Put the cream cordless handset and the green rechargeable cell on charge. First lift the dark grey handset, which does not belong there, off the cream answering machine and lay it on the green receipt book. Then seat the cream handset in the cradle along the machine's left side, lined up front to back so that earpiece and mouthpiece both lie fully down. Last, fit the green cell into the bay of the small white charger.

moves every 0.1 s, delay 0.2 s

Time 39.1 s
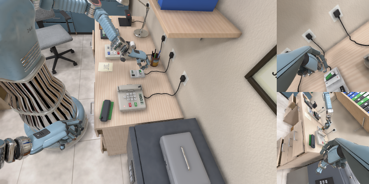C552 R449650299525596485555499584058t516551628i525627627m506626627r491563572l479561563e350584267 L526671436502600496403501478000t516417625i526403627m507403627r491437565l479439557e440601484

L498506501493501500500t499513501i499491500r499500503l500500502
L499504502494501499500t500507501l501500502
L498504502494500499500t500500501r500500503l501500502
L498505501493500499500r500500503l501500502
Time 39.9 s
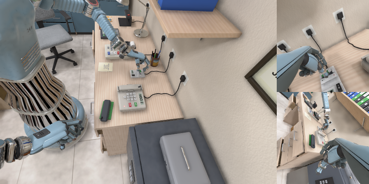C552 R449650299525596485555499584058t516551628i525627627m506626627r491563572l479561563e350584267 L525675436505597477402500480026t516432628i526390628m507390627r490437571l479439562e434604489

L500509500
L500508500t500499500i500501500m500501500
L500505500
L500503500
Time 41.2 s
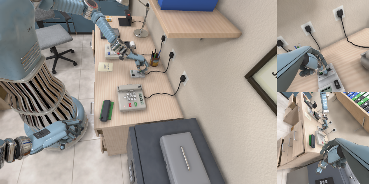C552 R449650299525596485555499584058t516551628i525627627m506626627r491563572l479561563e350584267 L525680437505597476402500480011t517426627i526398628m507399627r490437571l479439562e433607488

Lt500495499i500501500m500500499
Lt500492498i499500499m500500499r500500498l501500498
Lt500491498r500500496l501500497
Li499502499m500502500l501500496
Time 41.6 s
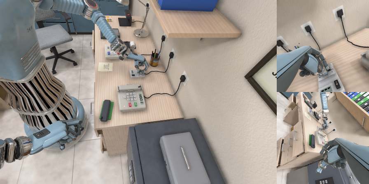C552 R449650299525596485555499584058t516551628i525627627m506626627r491563572l479561563e350584267 L525680437505597476402500480008t516424627i526400628m507399627r491437571l479439562e433607488

Lt500496499r500500496l501500497
Lm500503499r500500497l500500497
Lt501497499
L500499499503502500500
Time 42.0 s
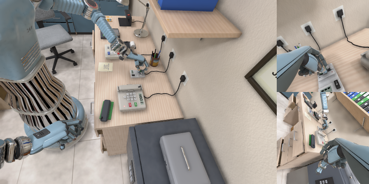C552 R449650299525596485555499584058t516551628i525627627m506626627r491563572l479561563e350584267 L525680436505597476402500480007t516423626i525399627m507399627r491437566l479439558e433607488

L500497498507504500500
L500496498508503501500
L500496498508502501500
L500497499505501501500
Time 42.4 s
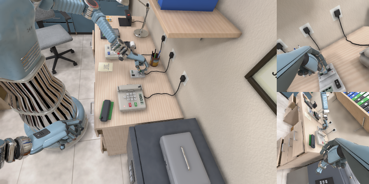C552 R449650299525596485555499584058t516551628i525627627m506626627r491563572l479561563e350584267 L525679436503599483401500483007t516423626i525399627m507399627r491438566l479439557e435605487

hold
hold
hold
L499500500501498500500
L499500500502496500500
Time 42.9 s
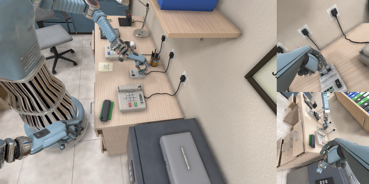C552 R449650299525596485555499584058t516551628i525627627m506626627r491563572l479561563e350584267 L525678436502599488401500484007t516423626i525399627m507399627r491438566l479439557e436604486

L499501500503497500500
L500501500503499500500
L500502500504500501500e505497496
L500502500505500501500
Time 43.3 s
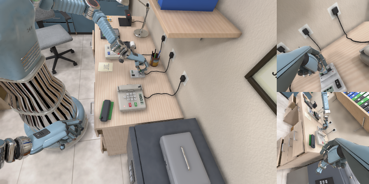C552 R449650299525596485555499584058t516551628i525627627m506626627r491563572l479561563e350584267 L524679436502600491402501481007t516423626i525399627m507399627r491438566l479439557e437605484

L500502499504500501500
L500503499503500501500
L500504500
L500505500501500500500
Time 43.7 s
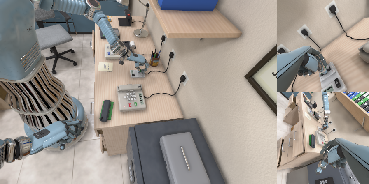C552 R449650299525596485555499584058t516551628i525627627m506626627r491563572l479561563e350584267 L524679436501600497402500481007t517423626i525399627m507399627r491438566l479439557e439605482

hold
hold
L499502501
L499500501
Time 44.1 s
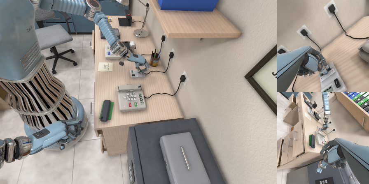C552 R449650299525596485555499584058t516551628i525627627m506626627r491563572l479561563e350584267 L525679436501600498402501481008t516424627i525400627m507400627r491438566l479439557e439605482

L500500500
L500499500
hold
L500499501
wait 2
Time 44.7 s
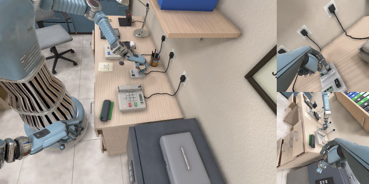C552 R449650299525596485555499584058t516551628i525627627m506626627r491563572l479561563e350584267 L525679436501600498402500481007t517423626i525399627m507400627r491438566l479439557e439605482

L500500500
L499501500
hold
L500502501
L500503501
hold
L499504500
hold
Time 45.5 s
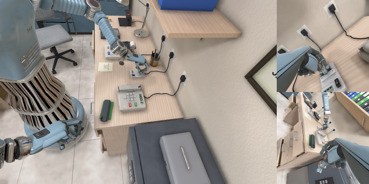C552 R449650299525596485555499584058t516551628i525627627m506626627r491563572l479561563e350584267 L525679436501600498402501481007t517423626i525399627m507400627r491438566l479439557e439605482

hold
L500503501
L500501501t500497499i500502500m500501500
Lt500499500i500501500
L499500500t500502500i500499500m500499500
L499499500t500503500i500497500m500497500
L500498500t500503500i500496500m500496500
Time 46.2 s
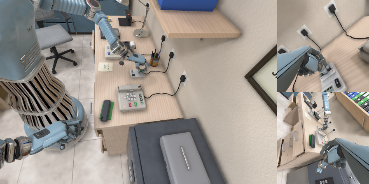C552 R449650299525596485555499584058t516551628i525627627m506626627r491563572l479561563e350584267 L525679436501600498402501481008t516424627i525399627m507400627r491438566l479439557e439605483

L500493500t500504500
L500489499t500497500i500505500m500505500r500499506l501500506
L500490499t500493500i500505500m500505501
L500493499i500505500
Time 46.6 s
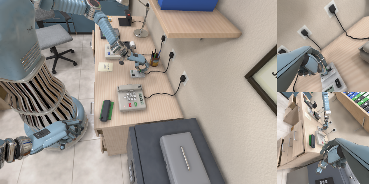C552 R449650299525596485555499584058t516551628i525627627m506626627r491563572l479561563e350584267 L524677436501600498402501480015t516427627i525395627m507396627r491438566l479439557e439603483

Lt500498500i500505500m500505500
Li500505500m500506500
Lt500495499i500505500
Lt500496499i500500499m500501500
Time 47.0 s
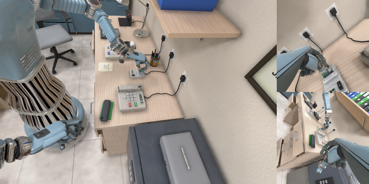C552 R449650299525596485555499584058t516551628i525627627m506626627r491563572l479561563e350584267 L524675436501600498402501481002t516421627i526403627m507403627r491437572l479439563e439603483

L500500501t500492497i500501499m499502498r499500497l501500498
L499501502t501490496i499504498m499505497r499501496l501500496
L499503503t501485494i498508498m499508497
L499504502t501491496i499505498m500505498r500500496l501500496
